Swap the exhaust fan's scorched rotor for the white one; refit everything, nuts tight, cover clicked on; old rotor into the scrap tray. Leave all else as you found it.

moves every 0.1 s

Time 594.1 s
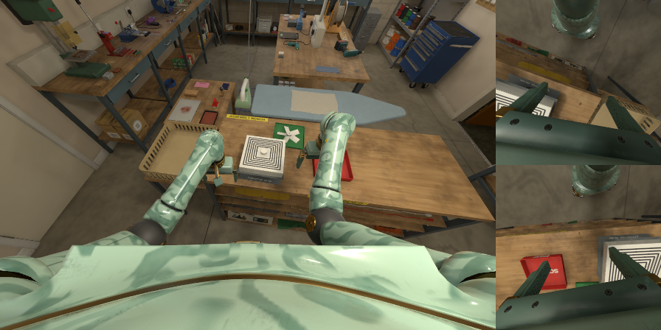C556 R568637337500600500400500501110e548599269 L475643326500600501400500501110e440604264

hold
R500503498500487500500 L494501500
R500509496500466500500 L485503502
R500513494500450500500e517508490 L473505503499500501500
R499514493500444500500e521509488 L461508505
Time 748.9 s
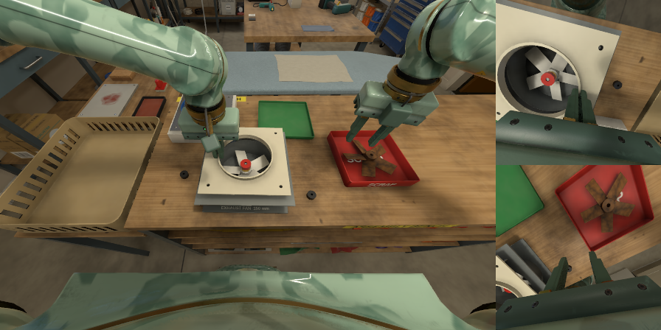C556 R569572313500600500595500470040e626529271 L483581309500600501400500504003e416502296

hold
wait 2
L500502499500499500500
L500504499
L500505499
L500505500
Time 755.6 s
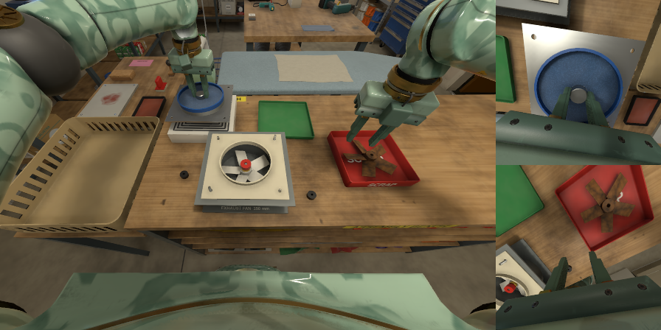C556 R569572313500600500595500470040e626529270 L464577370500600501401500513029e431520304

L522477463e477474490
L527490455e479477490
L528495453
L528497453
L528497453
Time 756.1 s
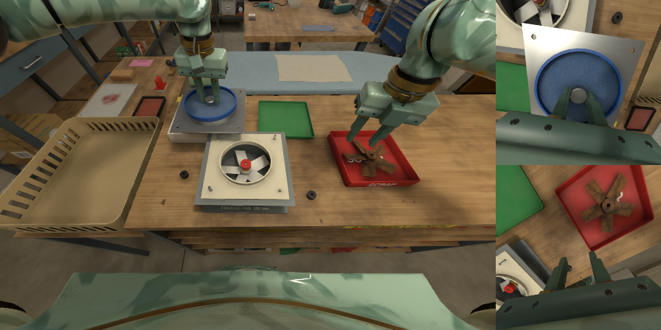C556 R569572313500600500595500470040e626529270 L476571348499600501401499513029e423508300

L529498453
L529498453
L529498453
L529498453500500499500
L529499453
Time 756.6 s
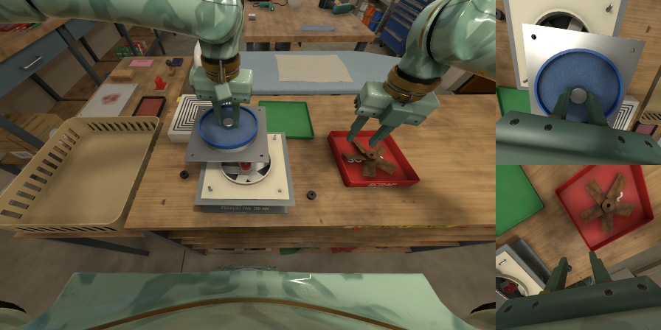C556 R569572313500600500595500470040e626529270 L489571327499600501401499513029e425501298

L527501456
L521504465499500500500
L514506477
L507505488
hold
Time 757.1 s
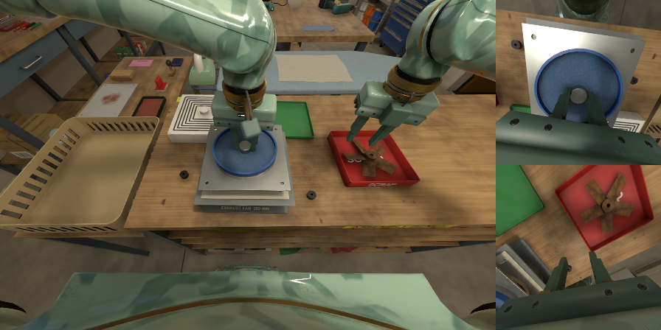C556 R569572313500600500595500470040e626529270 L500573309499600500401499512029e432498298

hold
hold
L500504500
L500510500500501500500
L500508500
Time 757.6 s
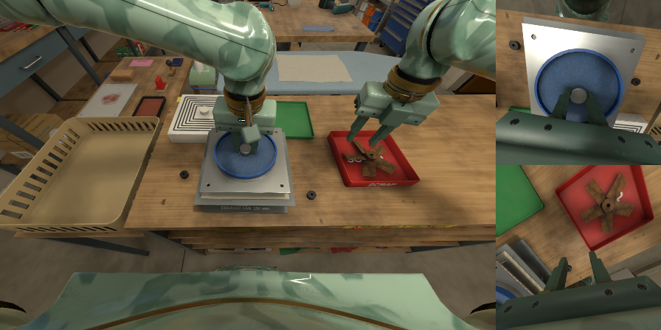C556 R569572313500600500595500470040e626529270 L500576309500600500401500513029e432499298

hold
hold
hold
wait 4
L499501500
L499504500
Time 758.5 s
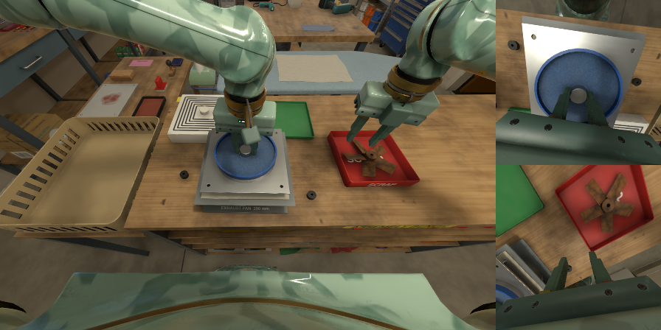C556 R569572313500600500595500470040e626529270 L500577309500600500401500513029e432500299

L500505499
L500504499
L500504499
L500505499
L500505499
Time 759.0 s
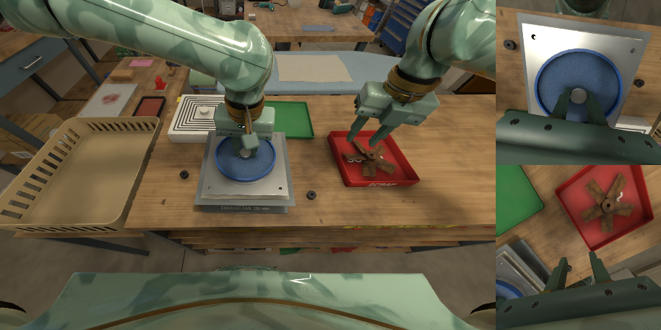C556 R569572313500600500595500470040e626529270 L500580309500600500401500513029e432502299

L500504499
L500504499
L500503499
hold
hold
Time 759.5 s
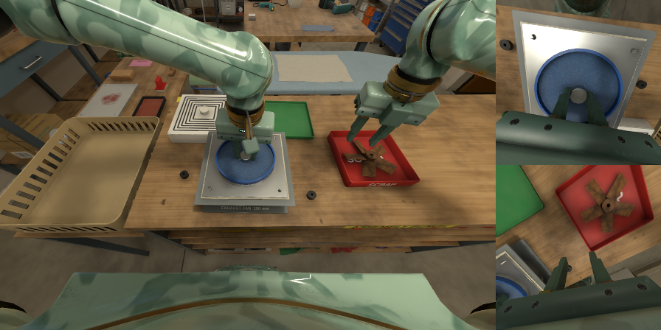C556 R569572313500600500595500470040e626529270 L500582309499600500401499513029e433503300

L500501500500500499517
L500500500
L499499499500500500500
hold
R499500499
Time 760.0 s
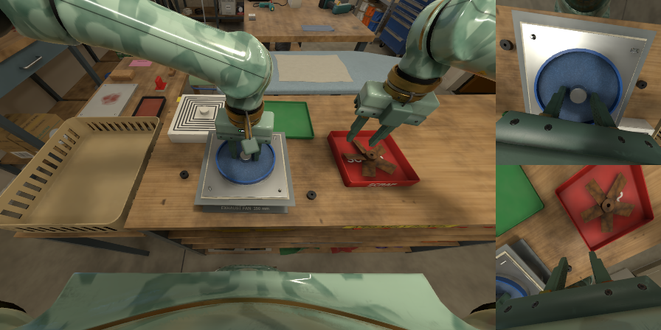C556 R569572313500600500595500470040e626529270 L500582309500600500401500513046e432503300

R495504495 L500500500
R489509490 L500499500
R482516483 L500493500
R475522477 L498485499500500500494
R471526473 L484481499
